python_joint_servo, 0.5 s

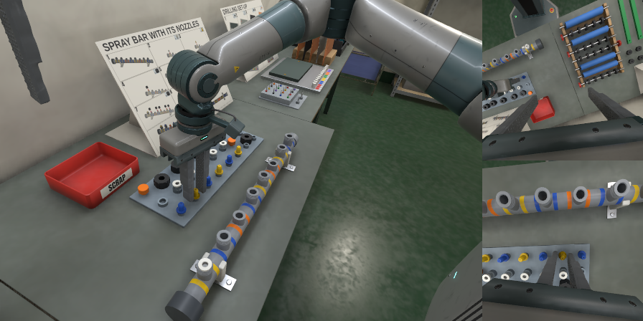R joints 103 22 -110 106 -83 72 -99, 563 -59 36, 0 0 -100, 0 100 0, 26. L joints 125 37 -103 92 -62 98 -126, 594 222 319, 0 0 -100, 0 100 0, 128. Torso joints 562. Base. Camera 243 244 470, 45 -65 -61, -77 -63 10
right.servo_j([1.791, 0.383, -1.926, 1.841, -1.446, 1.256, -1.736])
right.gripper.move(0.026)
left.servo_j([2.179, 0.646, -1.790, 1.608, -1.087, 1.710, -2.199])
left.gripper.move(0.128)
torso.move(0.562)
base.move(0.000, 0.000, 0.000)

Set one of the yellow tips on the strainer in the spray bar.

right.servo_j([1.791, 0.383, -1.926, 1.843, -1.446, 1.257, -1.736])
right.gripper.move(0.000)
